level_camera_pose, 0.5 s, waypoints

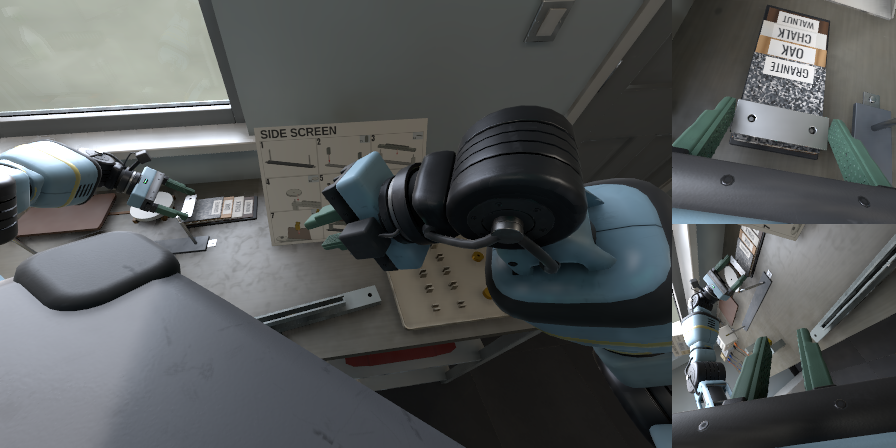R -16 249 206, -62 69 36, 60 72 -35, 26. L -431 502 519, 70 70 14, 18 2 -98, 89. Base. Head 29 49. Camera 555, 0 75 66, 100 0 0
R496562301438569536560572465026 L392625380570570514518502402089 B500500500 E500500

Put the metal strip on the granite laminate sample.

L392629380570570514518502402076
